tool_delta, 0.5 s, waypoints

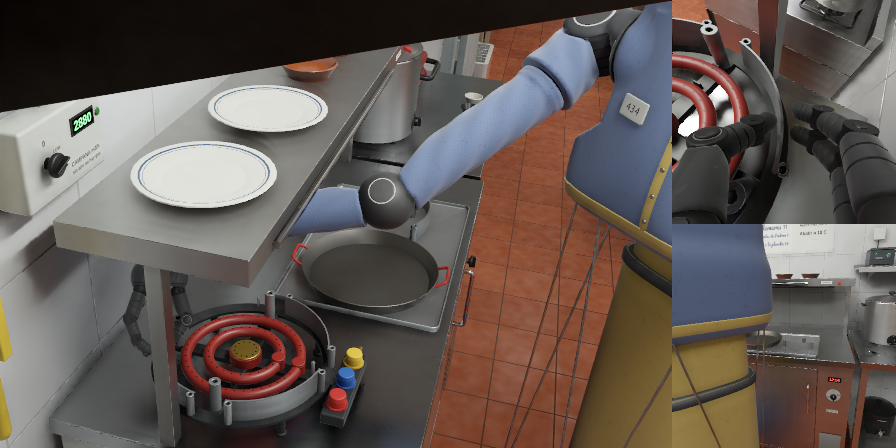R -298 965 1127, 5 69 -72, -98 -9 -15, 15, tips 0 -20 176, 15 18 178, -15 18 179. Base. Camera 1070, 3 51 86, 100 -5 0

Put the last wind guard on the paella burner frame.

R524473478461498503501t500499500i500500500m500501500 B500500500
